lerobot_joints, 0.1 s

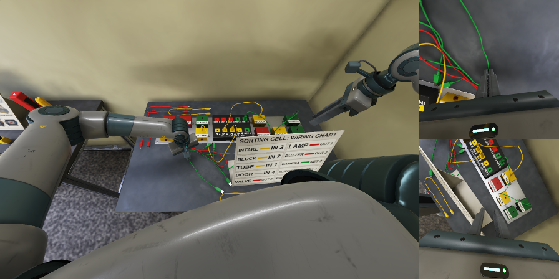R joints 110 113 -99 132 -86 88 -14, 318 -537 1095, 20 14 -97, 55 -84 -1, 28. L joints 75 12 -112 105 -112 70 -72, 458 -17 821, 0 0 -100, -16 99 0, 2. Torso joints 814. Base. Head -19 58. Camera 119 -26 1524, 49 -17 -85, -33 -95 0
{"right_j1.pos": 109.9, "right_j2.pos": 113.4, "right_j3.pos": -99.0, "right_j4.pos": 131.6, "right_j5.pos": -86.0, "right_j6.pos": 88.2, "right_j7.pos": -13.9, "right_grip.pos": 22, "left_j1.pos": 75.0, "left_j2.pos": 12.0, "left_j3.pos": -112.5, "left_j4.pos": 104.7, "left_j5.pos": -111.9, "left_j6.pos": 69.7, "left_j7.pos": -71.6, "left_grip.pos": 2, "t1.pos": 813.8, "forward.pos": 0.0, "left.pos": 0.0, "turn_left.pos": 0.0, "pan.pos": -19.0, "tilt.pos": 58.4}

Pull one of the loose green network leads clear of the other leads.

{"right_j1.pos": 109.9, "right_j2.pos": 113.4, "right_j3.pos": -99.0, "right_j4.pos": 131.6, "right_j5.pos": -86.0, "right_j6.pos": 88.2, "right_j7.pos": -13.9, "right_grip.pos": 22, "left_j1.pos": 78.8, "left_j2.pos": 13.5, "left_j3.pos": -110.6, "left_j4.pos": 109.6, "left_j5.pos": -109.1, "left_j6.pos": 72.0, "left_j7.pos": -71.3, "left_grip.pos": 0, "t1.pos": 813.9, "forward.pos": 0.0, "left.pos": -0.1, "turn_left.pos": 0.0, "pan.pos": -19.0, "tilt.pos": 58.4}
